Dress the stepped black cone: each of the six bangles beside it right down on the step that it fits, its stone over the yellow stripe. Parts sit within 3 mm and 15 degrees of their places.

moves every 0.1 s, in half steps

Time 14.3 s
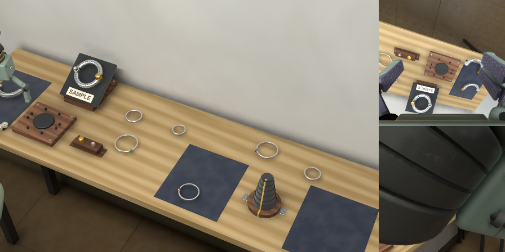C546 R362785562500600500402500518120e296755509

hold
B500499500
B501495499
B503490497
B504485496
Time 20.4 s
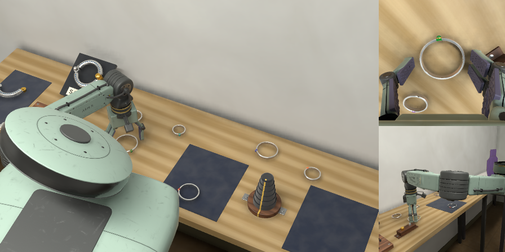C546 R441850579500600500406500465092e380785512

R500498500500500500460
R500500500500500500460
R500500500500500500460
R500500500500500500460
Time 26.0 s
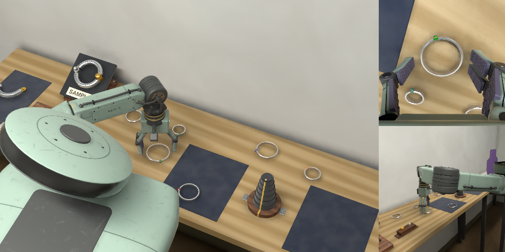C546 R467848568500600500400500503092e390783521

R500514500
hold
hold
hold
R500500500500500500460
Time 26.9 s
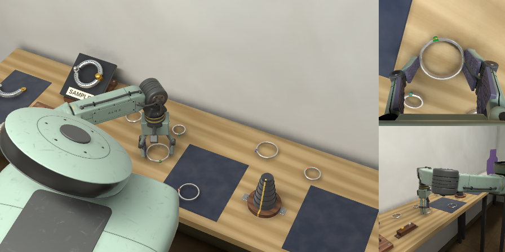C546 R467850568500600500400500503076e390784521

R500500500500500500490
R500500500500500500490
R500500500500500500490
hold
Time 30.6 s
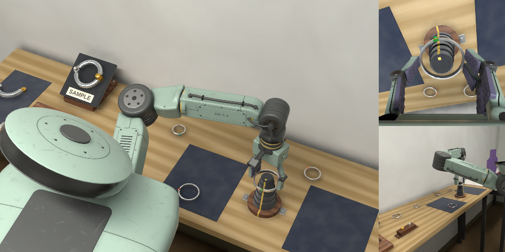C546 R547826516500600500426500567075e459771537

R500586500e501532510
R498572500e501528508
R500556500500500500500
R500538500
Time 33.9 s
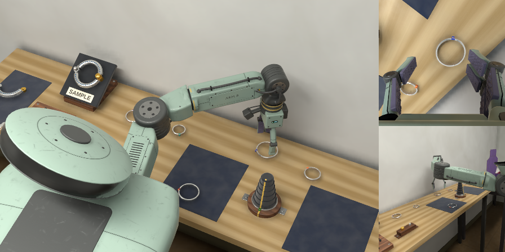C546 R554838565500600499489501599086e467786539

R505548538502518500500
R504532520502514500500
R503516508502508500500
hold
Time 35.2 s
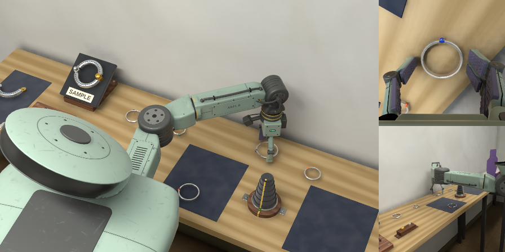C546 R555850569500600500497500600086e469794540

hold
hold
R500500500500500500460
R500500500500500500460
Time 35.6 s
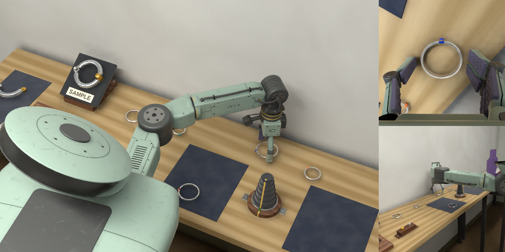C546 R554850569500600500497500600085e469793540

R500500500500500498460
R500500500500500498460
R500500500500500500460
R500500500500500500490
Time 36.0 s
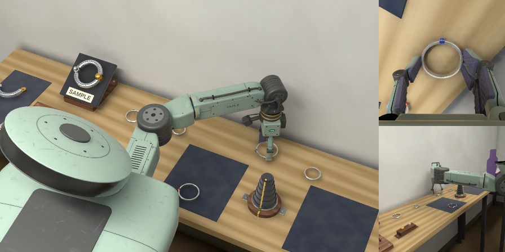C546 R554850569500600500497500600069e469793540

R500500500500500500490
R500500500500500500490
hold
hold
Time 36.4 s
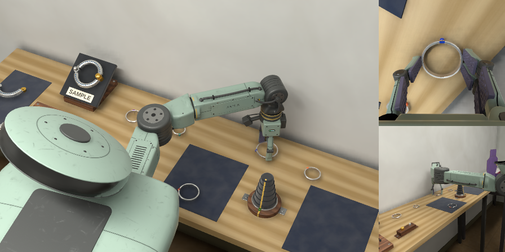C546 R554850569500600500497500600069e469793540

R500496500
R500482500500492500500
R500464498500484500500
R497446484500476500500
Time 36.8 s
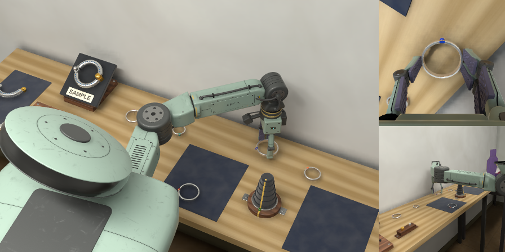C546 R555847569500600500493500600068e469791540

R495434468500470500500e490462497
R494430454500466502500e490458495
R491436445498466502500e486460495
R491438441498466500500
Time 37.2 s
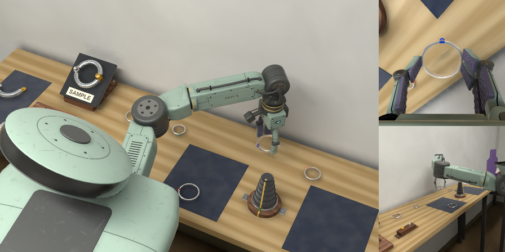C546 R553834561500600501470499595068e466783539

R491440441498468500500
R491444437500466500500
R490448433500466500500e489466493
R490456431498468500500e489464491
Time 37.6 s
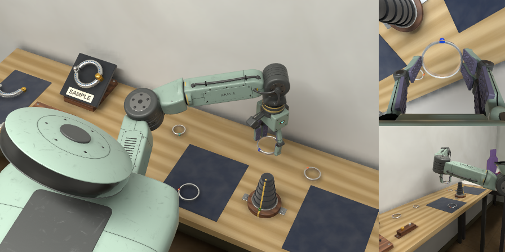C546 R551819545500600501444499583068e462775538

R490464429498468500500e491468491
R490478423498466500500e491474493
R489490417498466500500e491478493
R489500419498466500500e494482495
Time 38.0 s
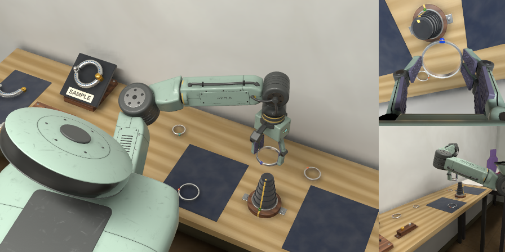C546 R549814528500600501425500566068e460769536

R490506431498466500500e498484494
R492506449498470500500
R495506468498478500500
R499504486
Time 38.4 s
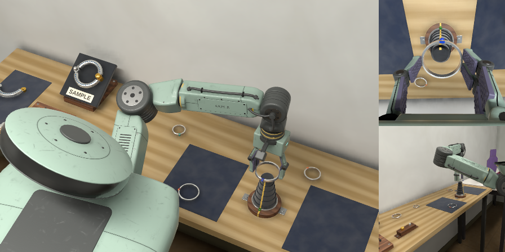C546 R547815517500600500413500549068e459766535

R500502494
R500500498500500500500
hold
hold
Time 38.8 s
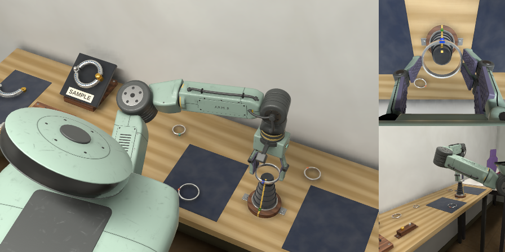C546 R547815515500600500412500547068e459766535

R500518500
R500542500
R500568502
R500584502e499534512
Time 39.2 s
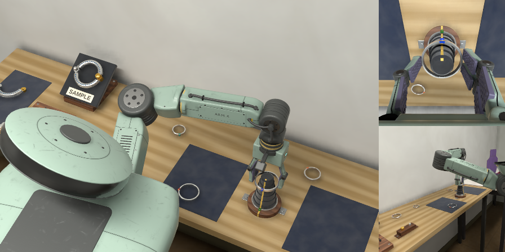C546 R547826515500600500412500547068e459770536

R500574500e497528510
R500554500e501522508
R500540500
R500528498
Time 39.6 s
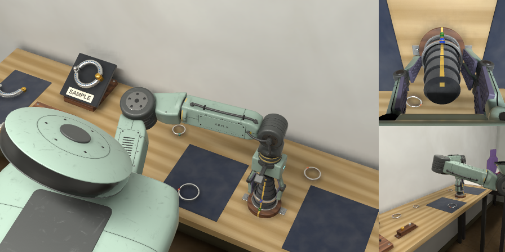C546 R547838515500600500412500547068e459775538

R500524500
R500520500
R500512500
hold
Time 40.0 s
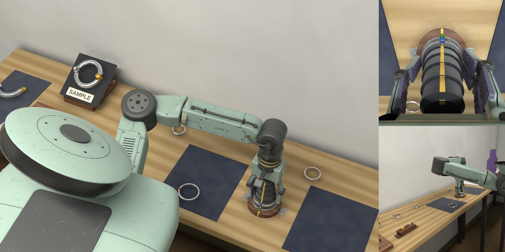C546 R547841515500600500412500547068e460778539

hold
R500500500500500500511
hold
hold
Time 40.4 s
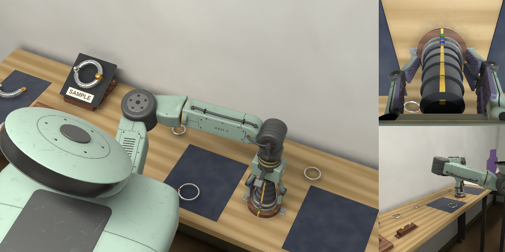C546 R547841515500600500412500547080e460778539

hold
hold
hold
R500482500500506500500
R500460500500512500500
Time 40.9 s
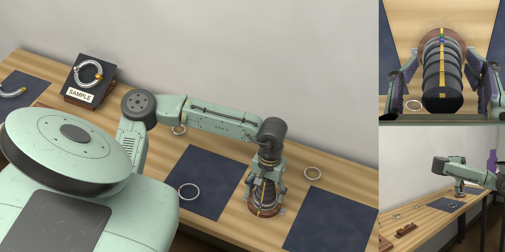C546 R547839515500600500413500550080e460777539

R500434500500518500500e499468490
R500416500500522500500
R498404500500526500500
R490404503500526502500
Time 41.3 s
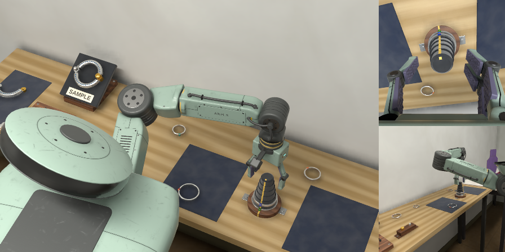C546 R547820516501600500423500564080e459771537

R459432509500526502500e463476495
R423468516500526500500e426494504
R405498520500526500500e406514510
R403514522500528500500e404528510
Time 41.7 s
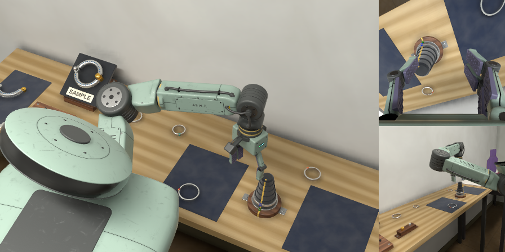C546 R533813518501600500435500576080e446769537

R405534520498528502500e406540508
R409548520498526502500e410544501
R415556519500526502500
R419558517500526502500
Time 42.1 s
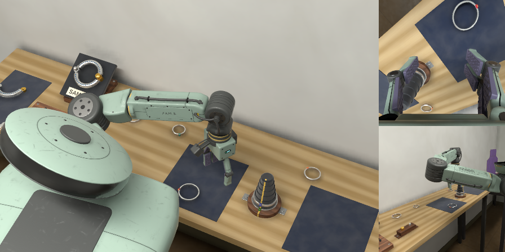C546 R511824523501600500455500589080e425779537

R419564517500526502500
R425564516500526502500e420554482
R435560513500526502500e430548480
R445554511500524500500e440542477
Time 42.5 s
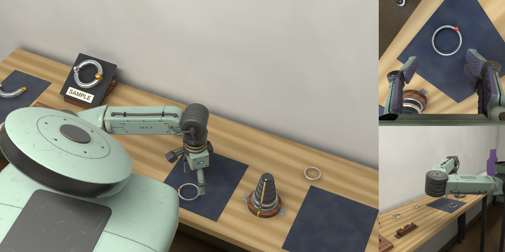C546 R495838526500600500473500596080e408791534

R463542509500522500500
R478528506500516502500
R490514501500510502500
hold
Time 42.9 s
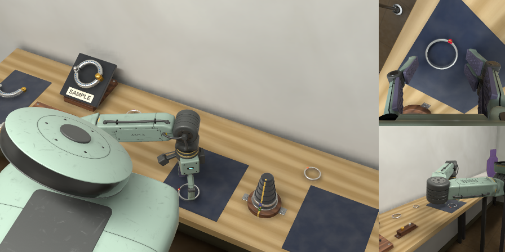C546 R491843527500600500484500599080e402796531

hold
hold
R500514500
R500530500
R500532500
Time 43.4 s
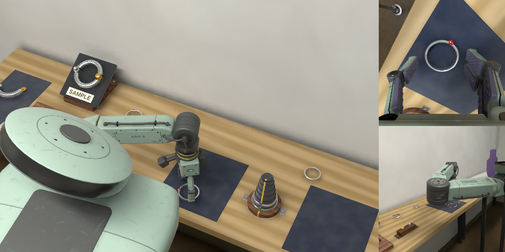C546 R491846527500600500484500599080e402798531

R502524500
R502514500
R500506500
hold
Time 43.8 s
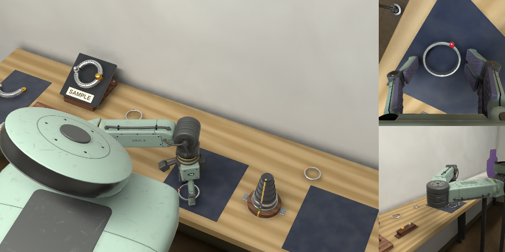C546 R491850527500600500484500599080e402800531

hold
R500498500500500500460
R500498500500500500460
R500500500500500500460
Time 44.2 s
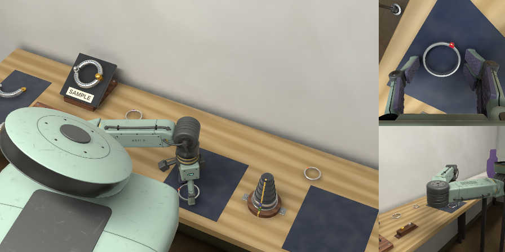C546 R491850527500600500484500599073e402800531

R500500500500500500460
R500500500500500500460
R500500500500500500490
R500500500500500500490
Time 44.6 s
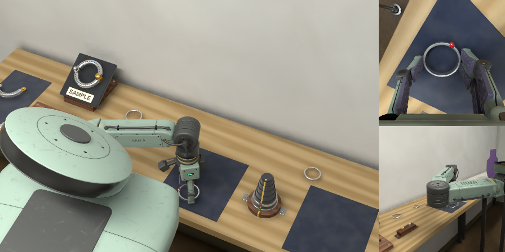C546 R491850527500600500484500599063e402800531

R500500500500500500490
hold
hold
R500498500500498500500
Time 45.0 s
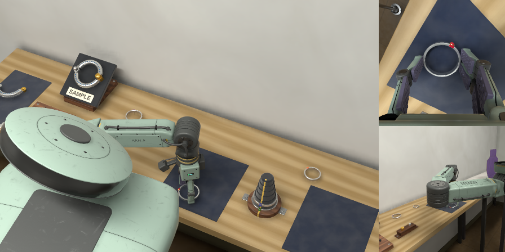C546 R491850527500600500484500599062e402800531

R500482500500492500500
R502464500500484500500
R514452497500474500500e517462507
R528446494500466500500
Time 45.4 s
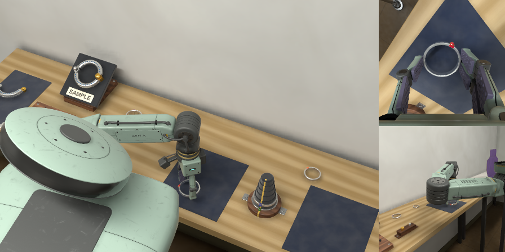C546 R492843527500600500472500596062e403795532

R538448493500464500500
R544452492500464500500
R545454490498464500500
R549454488500462500500
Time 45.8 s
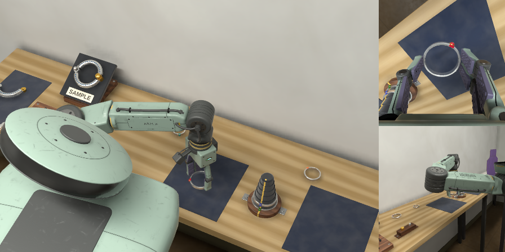C546 R502832525500600500446500584062e413786535

R549458490500462500500e549452508
R549460490500464498500
R551460490500464498500
R553464490500464500500
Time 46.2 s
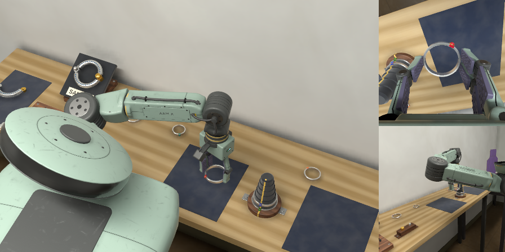C546 R513822523500600500425500566062e425776537

R555464489500462500500
R555468487500464500500
R557472487500464498500e553460492
R561480487500464498500
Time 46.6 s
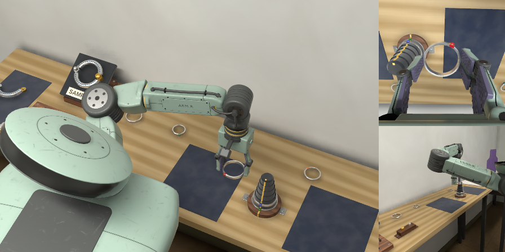C546 R523816520499600500411500545062e437767536

R563488487502464498500e562484497
R565496487502464500500e569508504
R565504487500462500500e568510502
R559506487500464498500
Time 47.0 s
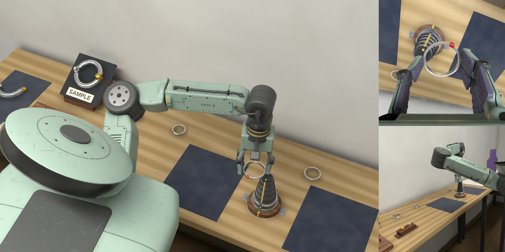C546 R538814518499600500402499518062e452767536

R547506490500470498500
R530504494500478498500
R516504497500488500500
hold
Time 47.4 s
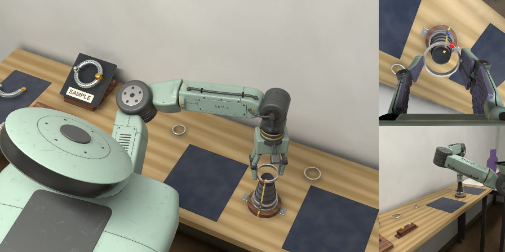C546 R547815516500600500400500497062e459766535

R502500500
hold
hold
hold
R498516500
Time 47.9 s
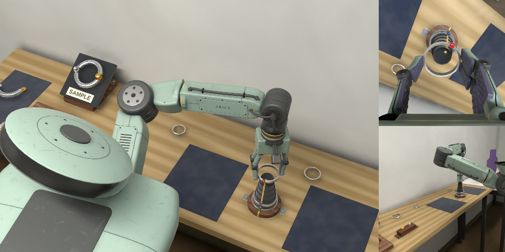C546 R547815516500600500400500497062e460766535

R498536500
R500558502e495520508
R500566502
R498558500
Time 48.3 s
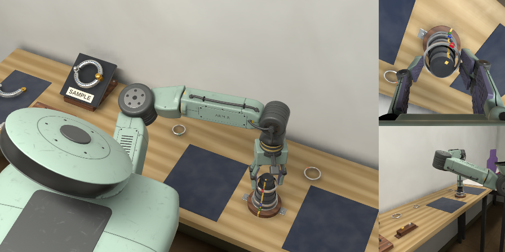C546 R547828516499600500400499497062e459770536

R500544500
R500530500
R500524498
R500522500
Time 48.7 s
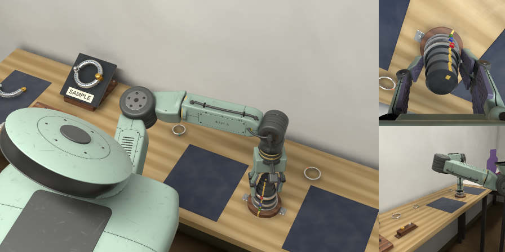C546 R547834516500600500400500497062e459774538

R500520500
R500510500
hold
hold
R500502500500500500511
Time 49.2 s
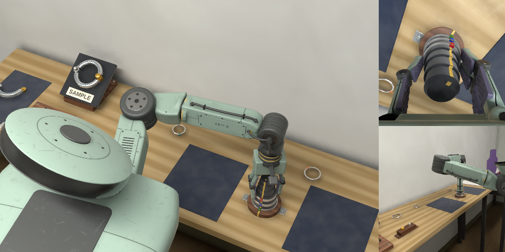C546 R547837516500600500400500497062e459775538

hold
hold
hold
hold
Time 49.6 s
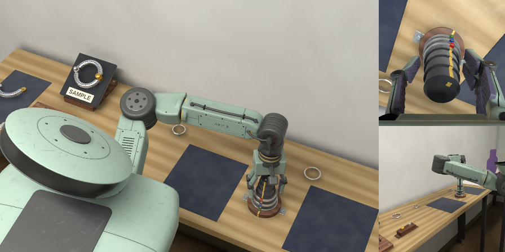C546 R547837516500600500400500497073e459776538

hold
R500478500
R500454500e497472492
R500424500e497458486
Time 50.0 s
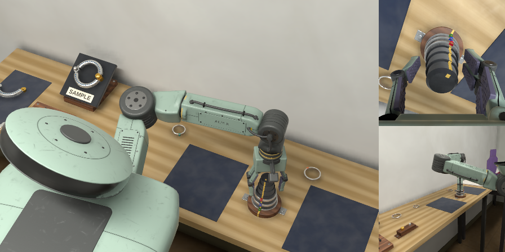C546 R547832516500600500400500497073e459773537

R496406504e495456484
R480412520
R459432539500498500500
R438470557
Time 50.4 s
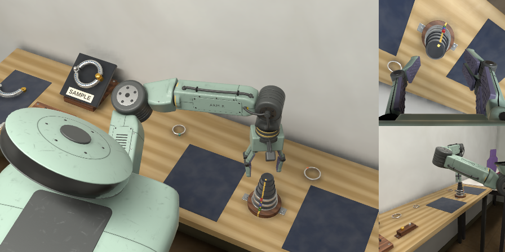C546 R544815518500600500400500497073e454766535

R426500570e418510507
R420516575e416516505
R420520575e418522503
R420522575e422526500
